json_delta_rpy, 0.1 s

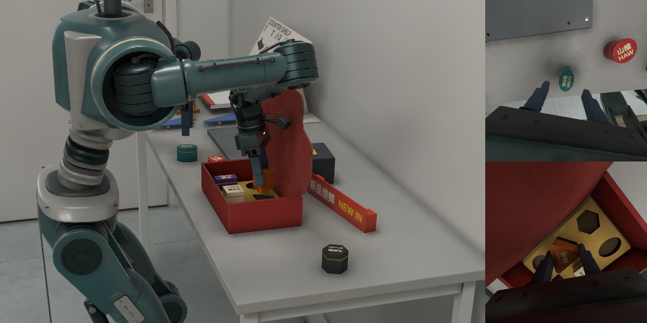R 369 5 861, 18 -10 -98, -49 -87 0, 45. L 257 361 878, 0 1 -100, -32 -95 0, 62. Base. Camera -152 -1730 1594, 25 90 -36, 97 -26 1

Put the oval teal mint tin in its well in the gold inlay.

{"right": {"position": {"x": 0.0, "y": -0.3, "z": -5.2}, "rotation": {"roll": 0.0, "pitch": 0.0, "yaw": -0.2}, "grip": 0.38}, "left": {"position": {"x": -0.3, "y": 0.0, "z": -12.2}, "rotation": {"roll": 0.1, "pitch": 0.0, "yaw": 1.1}}}
